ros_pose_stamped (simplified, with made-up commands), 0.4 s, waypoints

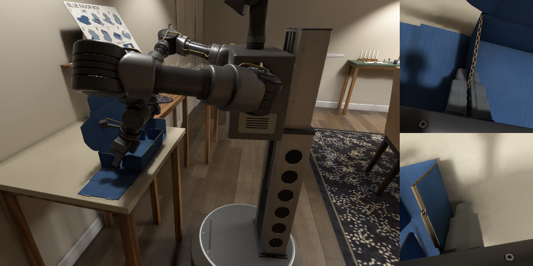R 480 -120 784, 2 9 -100, -11 -99 -9, 0. L 519 190 793, 46 -4 -89, -10 -100 0, 3. Base. Camera 173 867 1242, 7 -90 -43, -100 -8 1
right_pose: {position: {x: 0.4802, y: -0.1198, z: 0.7835}, orientation: {x: -0.997, y: 0.058, z: -0.006, w: 0.047}}
right_gripper: {position: 0.0000}
left_pose: {position: {x: 0.5188, y: 0.1900, z: 0.7928}, orientation: {x: 0.970, y: -0.048, z: 0.237, w: 0.009}}
left_gripper: {position: 0.0025}
base: {forward: 0.0000, left: 0.0000, turn_left: 0.000}

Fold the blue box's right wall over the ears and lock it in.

right_pose: {position: {x: 0.4823, y: -0.1068, z: 0.8086}, orientation: {x: -0.996, y: 0.061, z: -0.047, w: 0.053}}
right_gripper: {position: 0.0002}
left_pose: {position: {x: 0.5182, y: 0.1888, z: 0.7807}, orientation: {x: 0.970, y: -0.054, z: 0.235, w: 0.014}}
left_gripper: {position: 0.0009}
base: {forward: -0.0001, left: 0.0000, turn_left: 0.001}
